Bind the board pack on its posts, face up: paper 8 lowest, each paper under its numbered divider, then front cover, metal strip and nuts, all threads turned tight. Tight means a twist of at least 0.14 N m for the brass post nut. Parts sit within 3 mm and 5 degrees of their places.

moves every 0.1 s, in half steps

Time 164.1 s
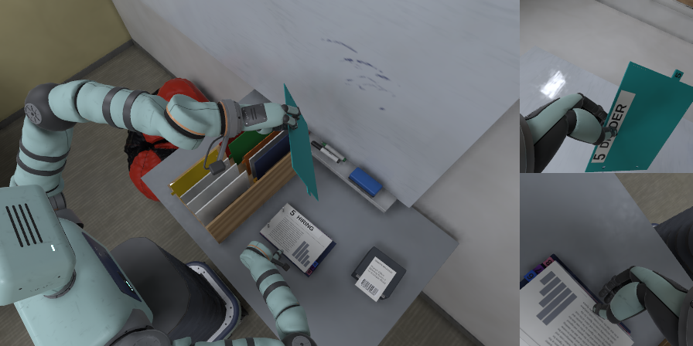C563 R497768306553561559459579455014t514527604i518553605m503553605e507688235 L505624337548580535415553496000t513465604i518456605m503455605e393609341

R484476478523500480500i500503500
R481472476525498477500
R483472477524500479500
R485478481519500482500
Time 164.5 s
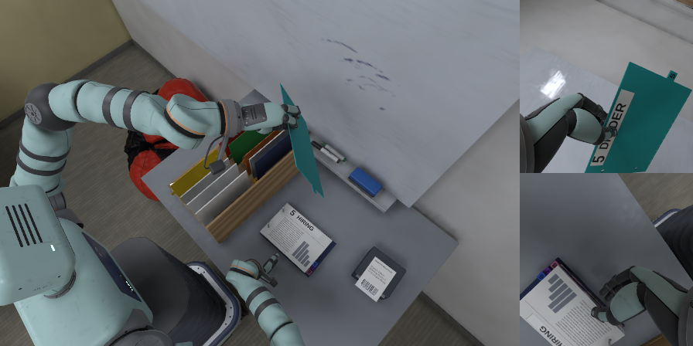C563 R494762301561541568473591470021t513523605i518556606m503556605e507691227 L505624338548580535415553496000t513465604i518455605m503456604e393609341

R489486491512500489500
hold
R497496500
hold
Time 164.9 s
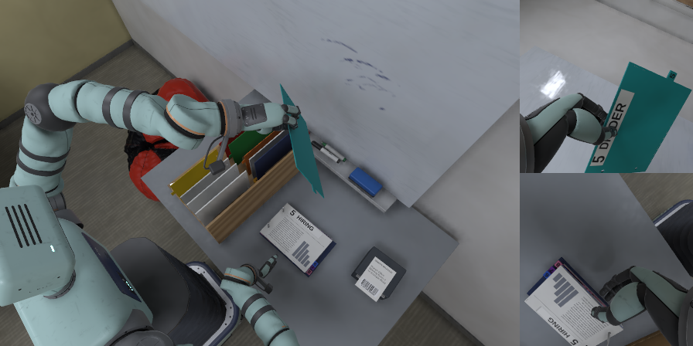C563 R493760300563534570477594475021t513523605i518556606m503556605e506692225 L505624338548580535415553496000t513465604i518455605m503456604e393609341

L496496499
hold
hold
L492496501
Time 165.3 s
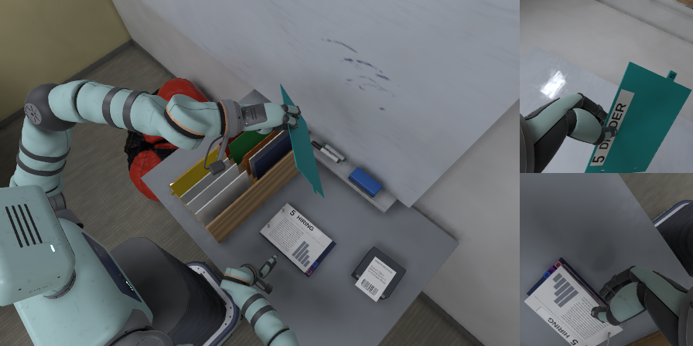C563 R493760300563534570477594475021t513523605i518556606m503556605e506692225 L505623337548580535415553496000t513465604i518455605m503456604e393609341

R496498502
L494496500
hold
hold
R502482504508502491500
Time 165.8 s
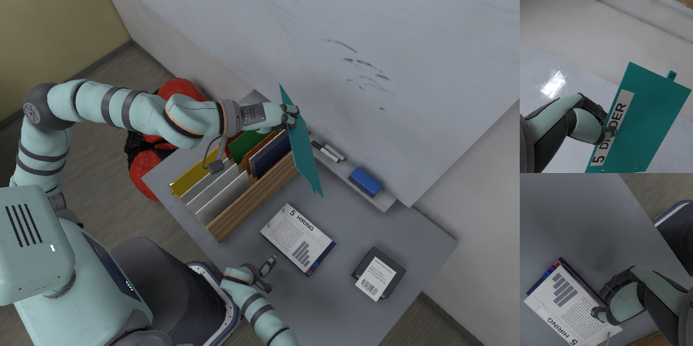C563 R493760300563534570477594475021t513523605i518556606m503556605e506692225 L505623338548580535415553496000t513465604i518455605m503456604e392609341

R508466512516506482500
R511450521524510473500
R516436527533512465500 Lt500485493m501505498
R519428530536512459500
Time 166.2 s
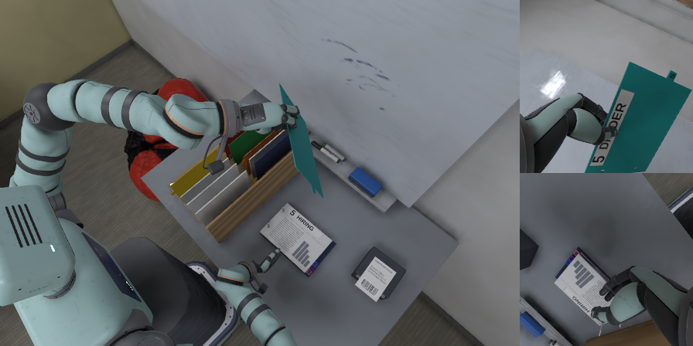C563 R496749305572509569495600493021t513523605i518556606m503556605e505696225 L505623338548580535415553496000t513465604i518455605m503456604e392609341

R519428530536512459500
R522428530535514457500
R522428530534514455500
R521426531532514454500
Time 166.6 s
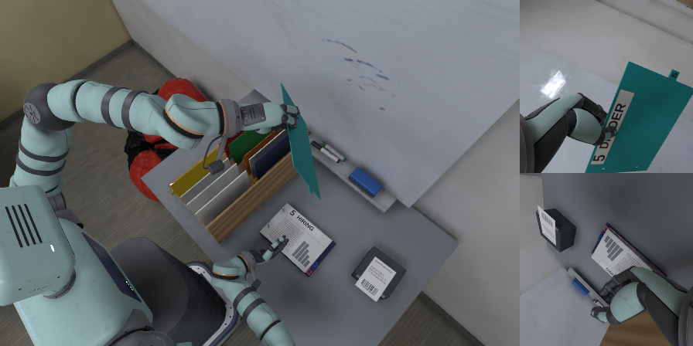C563 R501735310575473561522596515021t513523605i518556606m503556605e503703229 L505623338548580535415553496000t513465604i518455605m503455605e393609341

R522426533530514454500e493516539
R522428533528514453500e496508541
R522428533528512453500e496504541
R523426531527512451500e497498543
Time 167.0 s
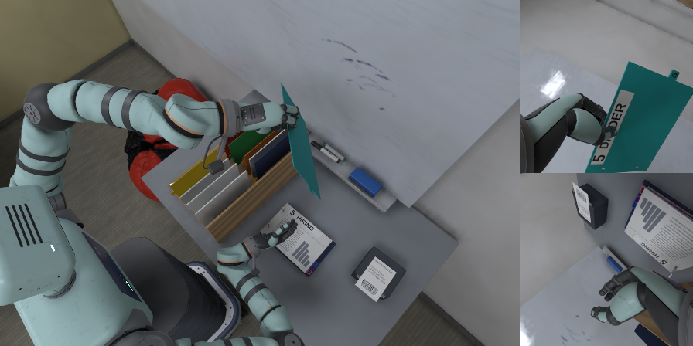C563 R507716318562433541559574532021t513523605i518556606m503556605e501705238 L505623338548580535415553496000t513465604i518455605m503455605e393609341

R526424531524514452500e499490544
R526426531522514450500e499484547
R525426532519512451500
R525424532518512449500
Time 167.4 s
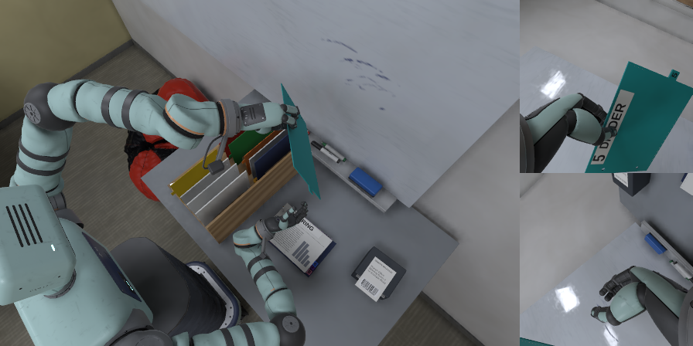C563 R512701323539411524582545534021t513523605i518556606m503556605e501702248 L505623338548580535415553496000t513465604i518455605m503455605e393609341

R526424531518514449500
R527424529515512449500
R527422529512512450500
R527420529512512450500
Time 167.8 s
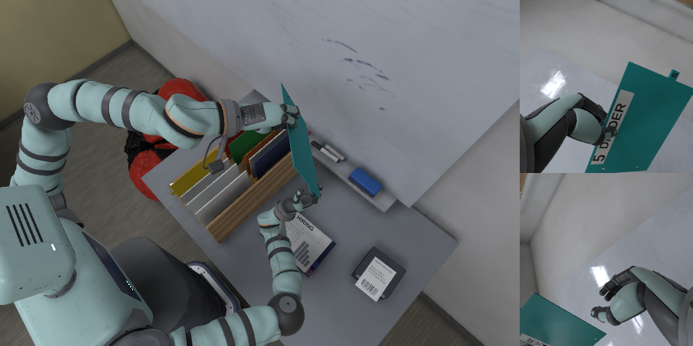C563 R517684330502400509596504529021t513523605i518556606m503556605e501696258 L505623338548580535415553496000t513465604i518455605m503455605e392609341

R527420529511514451500
R523422525507512456500
R514424523505510461500
R498430514504508474500e491462535
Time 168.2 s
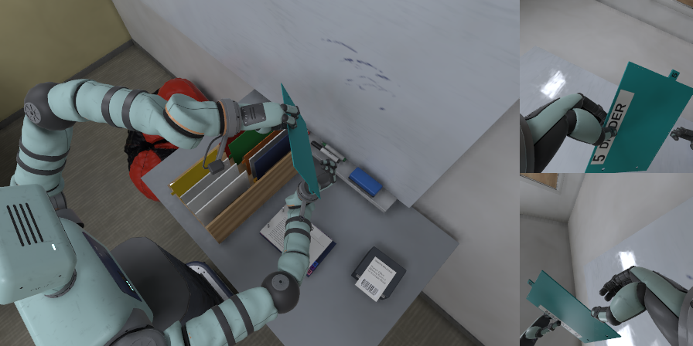C563 R522668336466406503593467519021t513523605i518556606m503556605e498688269 L505623338548580535415553496000t513465604i518455605m503455605e392609341

R485438505502504489500
R480448501 L496496499
R482458500t500504500i500497500m500497500
R484470500t500507500i500494500m500495500
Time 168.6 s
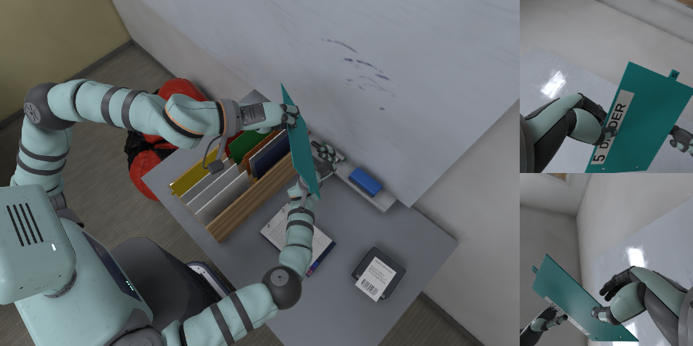C563 R519655338458409503590459516020t513523605i518556606m503556605e499680269 L505623338548580535415553496000t513465604i518455605m503455605e392609341

R487480499m500495500
R492488501t499506500i500494500m500495500
Rt499505500i500494500m500495500
Rt500505500i500494500m500495500
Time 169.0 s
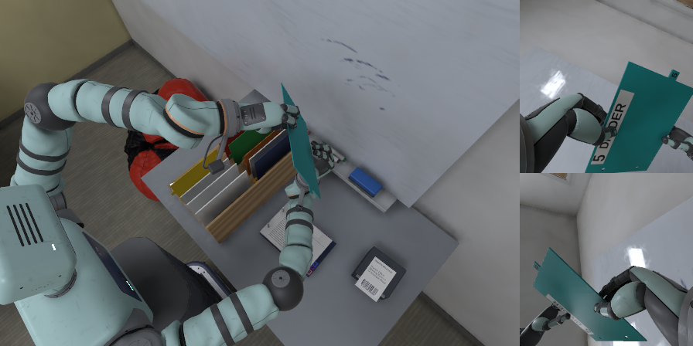C563 R518653338459409503590459516006t513531605i518549606m503549606e500679269 L505623338548580535415553496000t513465604i518455605m503455605e392609341

Rt500506500i500493500m500494500
Rm500494500
Rt501507498i500495498m500498499
Rt502519491i499488494m500496496
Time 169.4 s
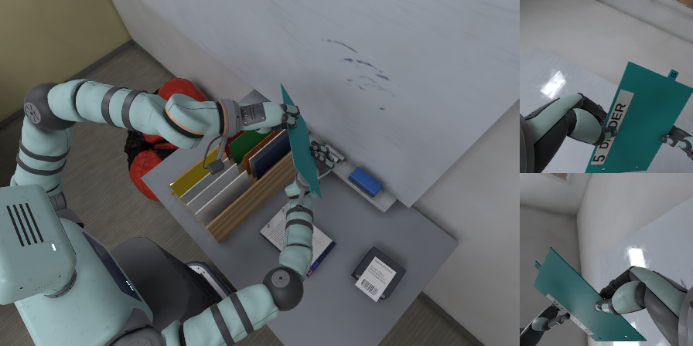C563 R518653338458409503590459516000t513533606i518544606m503545606e500679269 L505623338548580535415553496000t513465604i518455605m503455604e392609341

Rt504529483i498482490m501492494
Rt504531482i498480489m501490494
Ri497480489
Lt500489496i500507498m501504498
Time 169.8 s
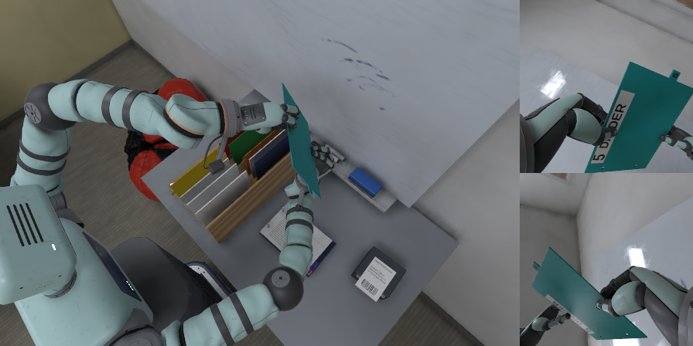C563 R518652338459409503590459516000t513536604i518544605m505545605e500679269 L505623338548580535415553496000t513465604i518455605m503455605e393609341

Lt500496498i500502499m500502499
Lt500501500i500499500m500499500
Lt500501500
Lt500501500i500498500m500498500
Lt500502500i500497500m500497500
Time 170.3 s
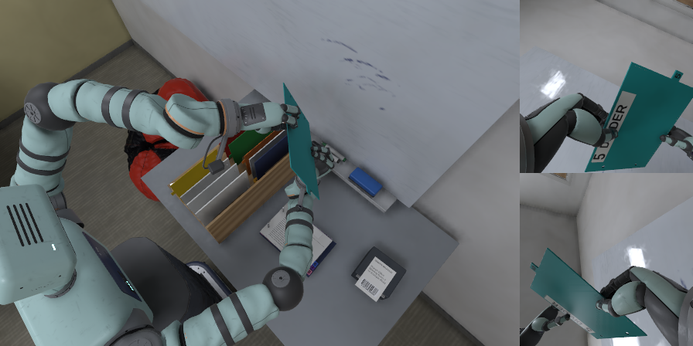C563 R518653338459409503590459516000t513536604i518543605m505545605e500679269 L505623338548580535415553496001t513468604i518454605m503454605e392609341

Lt500505500i500494500m500494500
Lt500505500
Lt500504500m500496500
Lt500503500
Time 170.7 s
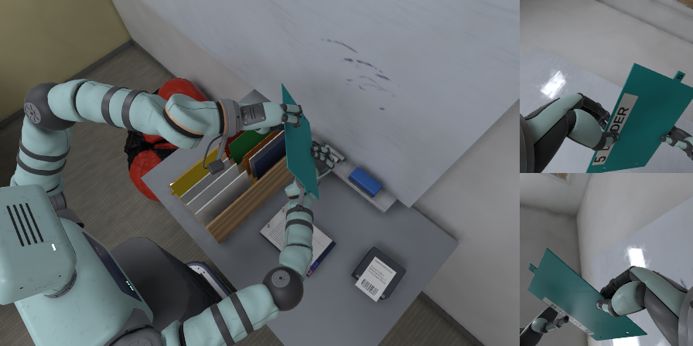C563 R518653338459409503590459516000t512536604i518543605m505545605e500679269 L505623338549580535415553496012t512473604i518448605m503448605e392609341

L494496498i500499500
L487484494
R496498499 L478472489
R491512492499496510500t506529483 L462474488500504500500i500499501
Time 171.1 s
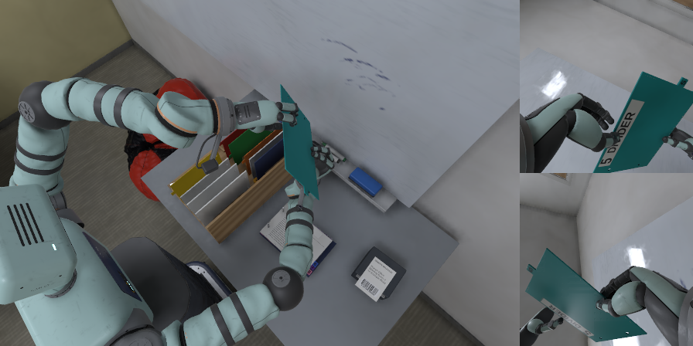C563 R518653338459409503590460516000t512536604i518543605m505545605e500679269 L502620336549580535415553496014t512474604i518448605m503447605e391608341

R486532488496494523500 L450490491500510503500
R480554483492490536500 L438532504502516504500
R476570479490486545500 L430574519503524505500e437506569
R476576476489486549500 L428598527502528507500e436520579
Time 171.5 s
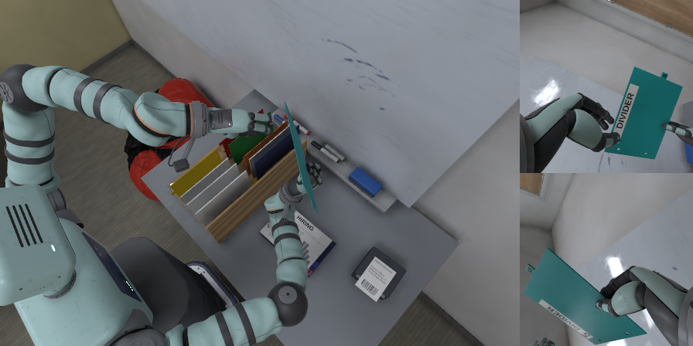C563 R516664334483402506596485525000t513536604i518544605m505545605e502685262 L491627337551580531415551507015t512474604i518447606m503447605e379606351

R474578475486486552500 L427606529502528510500
R476578473485486551500e503538463 L428608527502528510500
R477580472483486549500e502534464 L429608526503528508500
R477580472482486548500 L431608527505528507500
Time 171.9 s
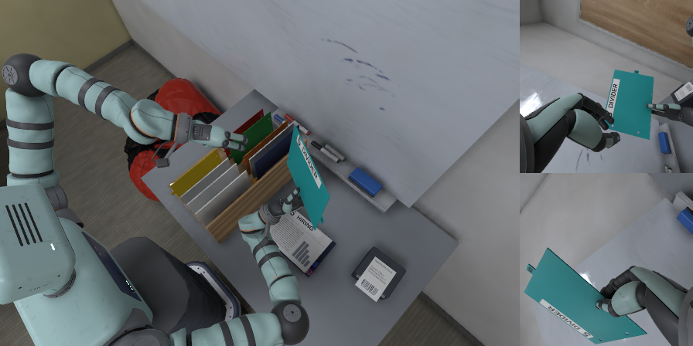C563 R512683329522404518590527534000t513536604i518544605m505545605e503694252 L476651343552582522416546527015t512474604i518447606m503447605e366615368

R477578472480486547500 L432610526503526508500
R478580473478486547500 L432612526503526508500
R480580472476486546500 L434612524505528507500
R480580472475486544500e503508463 L434612524505528507500
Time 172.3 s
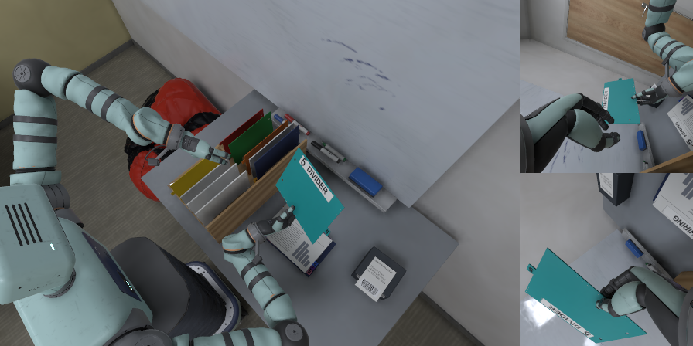C563 R508705323554426540566567534000t513536604i518544605m505545605e503700242 L459679350552584513422541548015t512474604i518447606m503447605e354630381

R480580472472486544500e506498466 L435610523506526505500
R483580471470486543500e506492466 L435610523506526505500
R483582471469488542500e508486470 L439610521506524505500
R484582473467488543500 L449600516506520505500
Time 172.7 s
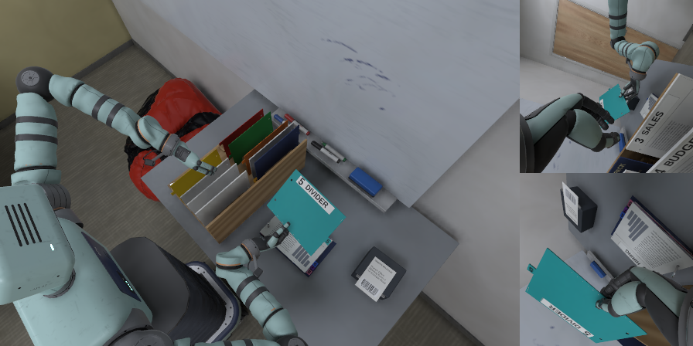C563 R504725317568459560537591521000t513536604i518544605m505545605e504699235 L446703355552585508432536563015t512474604i518447606m503447605e346640386

R484584473466486542500 L463588512503516505500
R486582474466486539500 L479564506
R487580475467488535500 L492538501502502501500
R492572482475490526500 L498516499
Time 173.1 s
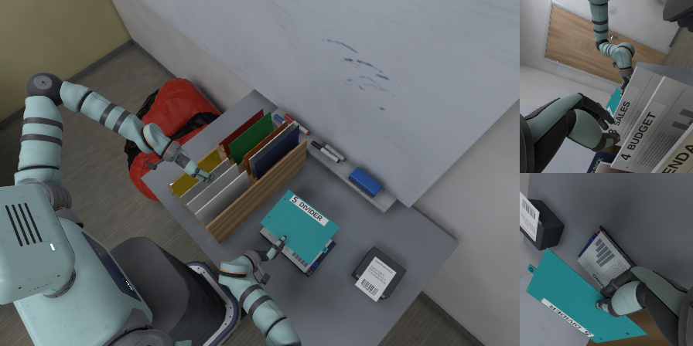C563 R501745313568495573509600499000t513536604i518544605m505545605e506695230 L442716356551586506435534567015t512474604i518447606m503447605e345648388

R495562488484494515500
R497544495493498508500
R498526499
R498512499
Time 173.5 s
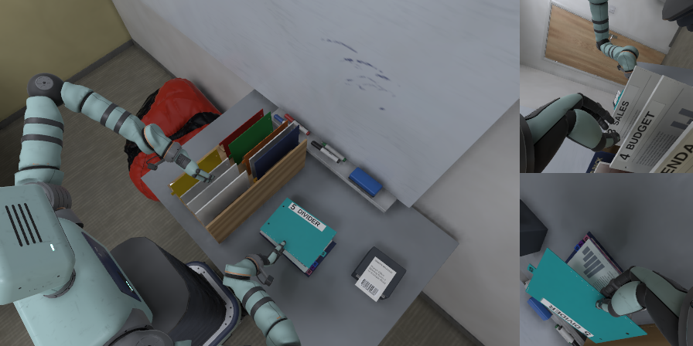C563 R501755312567502574503600495000t513536604i518544605m505545605e505697230 L442716356551586506435534567015t512474604i518447606m503447605e345649388

hold
hold
hold
hold
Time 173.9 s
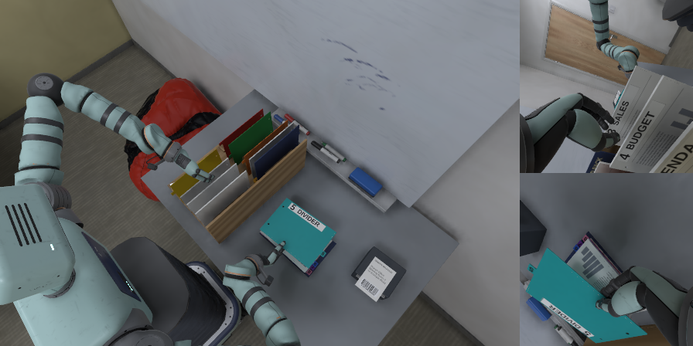C563 R501755312567502574503600495000t513536604i518544605m505545605e505697230 L442716356551586506434534567015t512474604i518447606m503447605e345649388

hold
R501496498 L500498497
L501498498
hold
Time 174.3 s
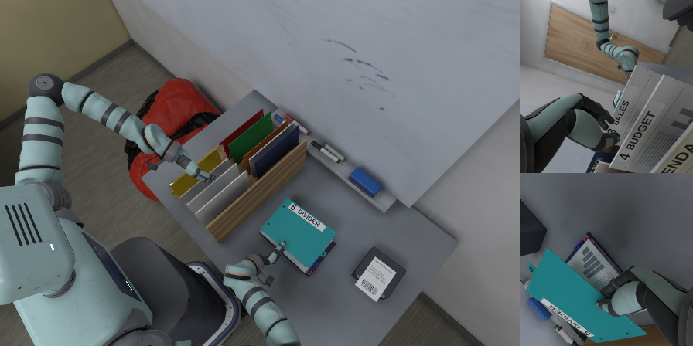C563 R501755312567502574503600495000t513536604i518544605m505545605e505697230 L442716356551586506434534567015t512474604i518447606m503447605e345649389

hold
hold
R497500500500500503500 L500512494
R496504502500500506500 L502526494
R496508505502502510500 L504532493
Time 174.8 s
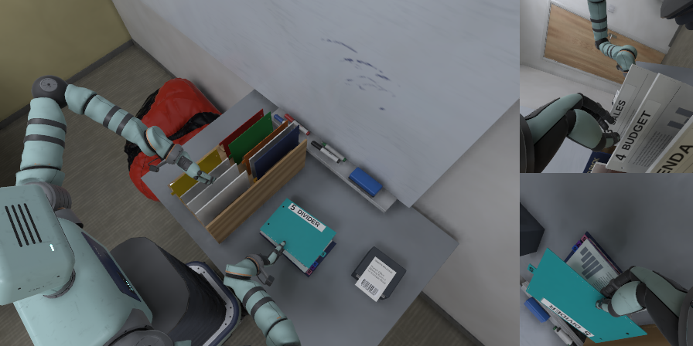C563 R501756312567503574501600495000t513536604i518544605m505545605e505697230 L443719356551586506434534567015t512474604i518447606m503447605e346653390

R496510505504504511500t507529484e501498508 L504532493
R495508503502504510500 L504528493
R496504502502502507500 L502524494
R497500500 L501520496
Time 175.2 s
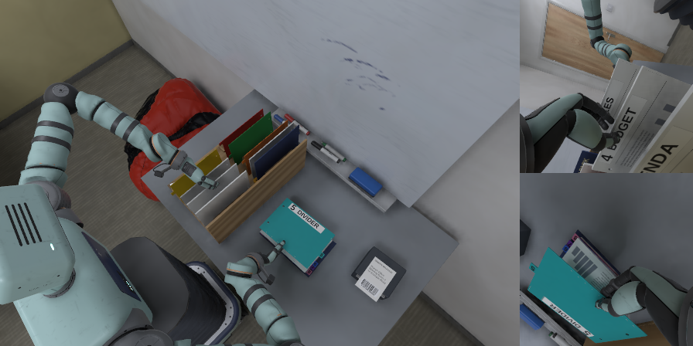C563 R500758313568507573494600496000t514536604i518544605m505545605e505697231 L444726355551586506434534567015t512474604i518447606m503447605e347662391

R498498499502500501500 L500516497
hold
L498500499
hold
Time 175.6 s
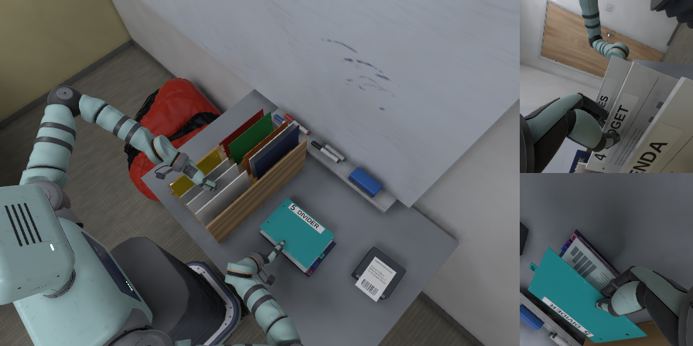C563 R500758313569507573493600497000t514536604i518544605m505545605e505697231 L444729354551586506434534567015t512474604i518447606m503447605e347664391

Lt500496501i500506500m500504501
hold
Lt500495500i500507499m500505500
Lt500494500i500507500m500506500
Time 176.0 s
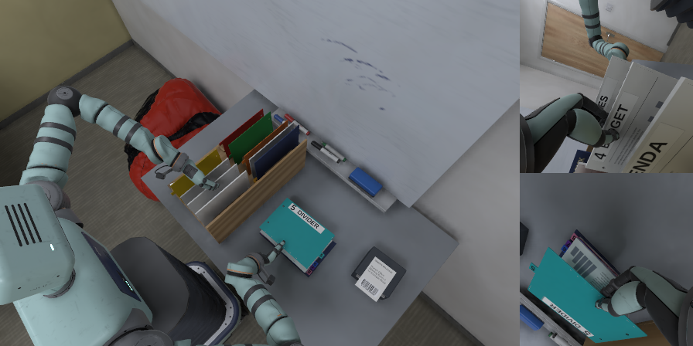C563 R500758313568507573493600497000t514536604i518544605m505545605e505697231 L444729354551586506434534567005t513470605i518453605m503452605e347664391

Lt500494500i500506500m500506500
Lt500498499i500503499m500501499
Lt501492497i499505497m501502498
Lt502485494i499508496m501503497
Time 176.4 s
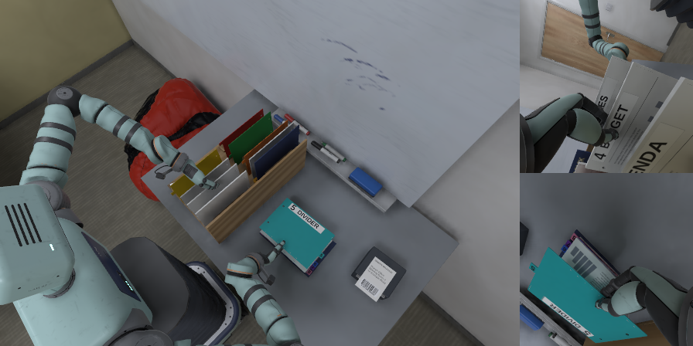C563 R500758313568507573493600497000t514536604i518544605m505545605e505697231 L444729355551586506434534567001t512469605i518456605m503453605e347664391

Lt503481492i499510495m501506497
Lt502483493m500506497
Li499511495m500507497
hold
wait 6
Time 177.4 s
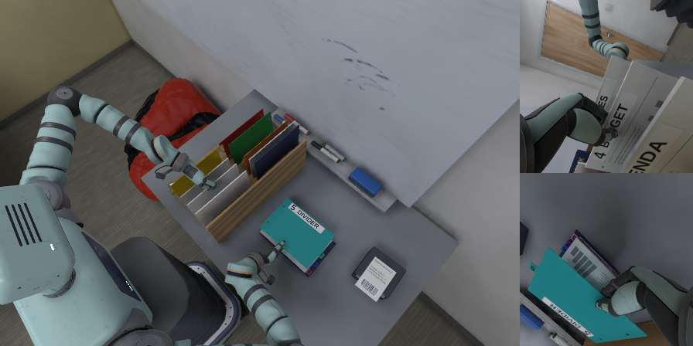C563 R500758313568507573493600497000t514536604i518544605m505545605e505697231 L444729355551586506434534567000t513467604i520456605m504454605e347664391

R498498499498500499500 L500482494506500505500
L502464494512500513500
R498496496500500497500 L504440493521502521500
R498498496500500497500 L504420490527502527500t503483493
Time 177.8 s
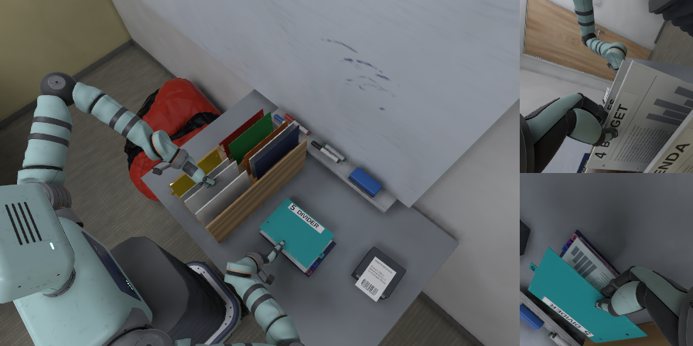C563 R500758313569507572494600496000t514536604i518544605m505545605e505698232 L444720354541590516432518571000t513467604i520456605m504454605e353649389

R500502497 L501402490526500525500
R500504497 L501392493521498521500
R498504496 L500396500514498512500e529356366
L499410502e483434432
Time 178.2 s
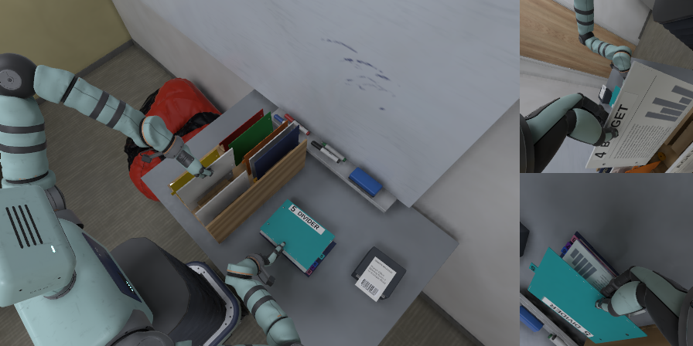C563 R500760312569506572494600497000t514536604i518544605m505545605e505698232 L445698353530591528431501572000t514467604i520456605m504455605e364610363

L495424503e471468467
R498498506 L495434506e472478478
R497502503 L497446503e478486483
L498468499e489494491
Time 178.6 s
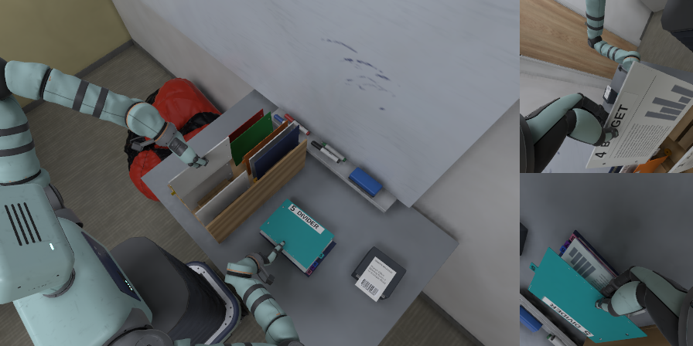C563 R500760313569506573495600496000t514536604i518544605m505545605e504699232 L444687354530592527431501572000t514467604i520456605m504455605e357604357

R497500497 L498486496e498498499
R497500497 Le503502503
R497500497 L498498499
R500500497
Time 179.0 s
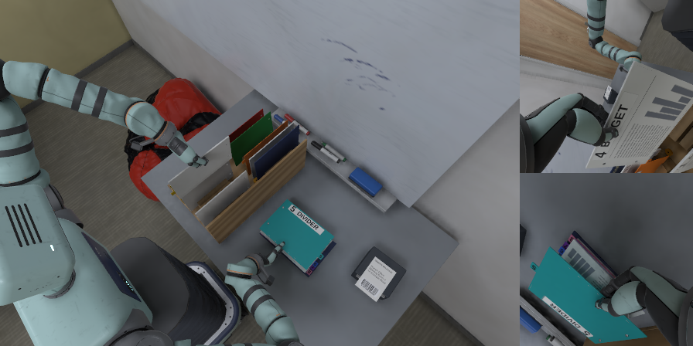C563 R500761313569507573494600496000t514536604i518544605m505545605e504699232 L444685354529591528431500572000t514467604i520456605m504455605e356604357

R501500498
R500500500
R499500502
R497500500
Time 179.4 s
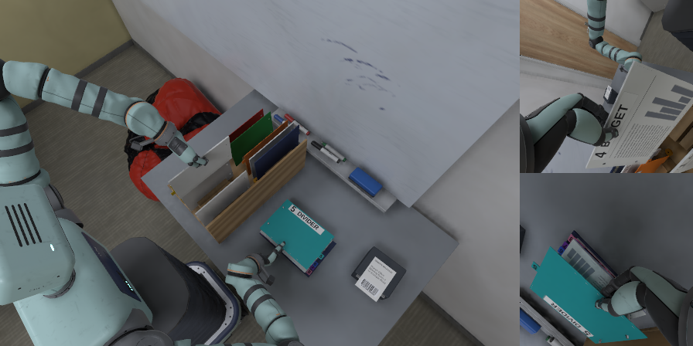C563 R500762313569507573494600496000t514536604i518544605m505545605e504700232 L444685354529591528431501572000t514467604i520456605m504455605e356604357

R497500497
hold
R498496499
hold
hold
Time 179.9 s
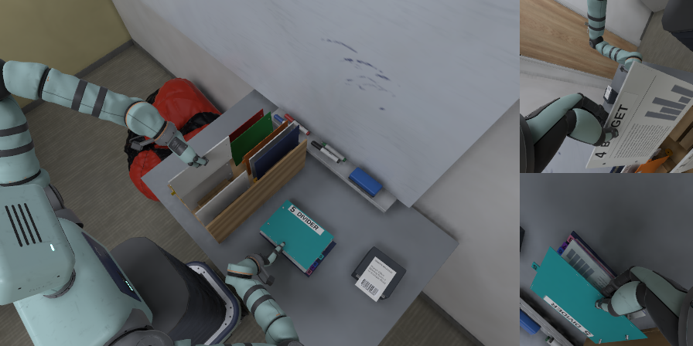C563 R500762313569507572494600496000t514536604i518544605m505545605e504700232 L444685354529591528431501572000t514467604i520456605m504455605e356604357

R498502499500500497500
R498506499500500494500
R498504499
R497502500500500497500
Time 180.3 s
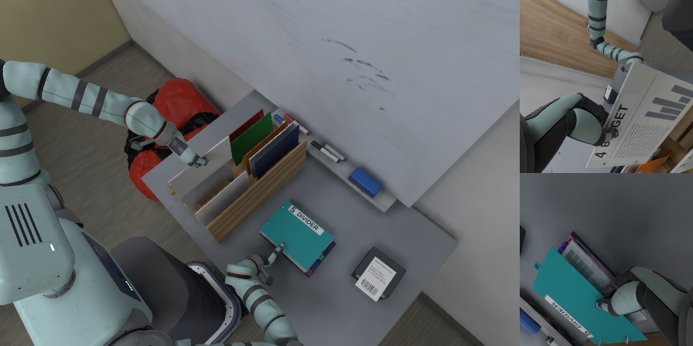C563 R500764313569505572497600496000t514536604i518544605m505545605e504701233 L444685354529591528431501572000t514467604i520456605m504455605e356604357

hold
R497498497497500497500
R497498500485498490500
R497498503471496485500
